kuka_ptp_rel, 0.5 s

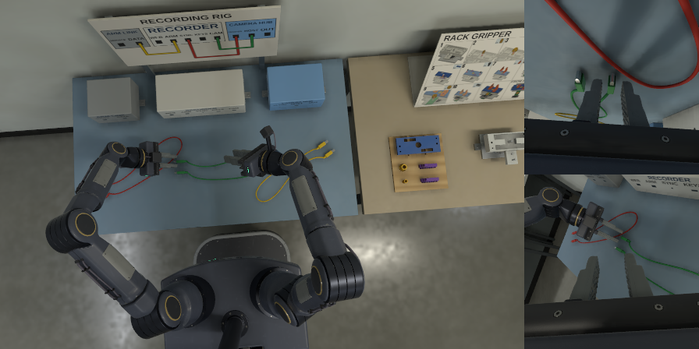R joints -25 20 -25 106 54 49 -57, 490 -52 260, 28 75 -60, 49 -64 -59, 29. L joints 17 52 3 82 20 55 60, 531 174 27, -2 -64 -76, 100 -4 0, 22. Torso joints 496. Base. Camera 302 -122 1378, 11 -1 -99, -10 -100 0

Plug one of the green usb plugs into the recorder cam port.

R: PTP_REL {A1 0.09, A2 0.02, A3 0.00, A4 0.03, A5 0.03, A6 0.03, A7 -0.10}
L: PTP_REL {A1 0.37, A2 0.95, A3 0.02, A4 -0.20, A5 0.29, A6 -0.69, A7 -0.47}
L: GRIP(0.0)
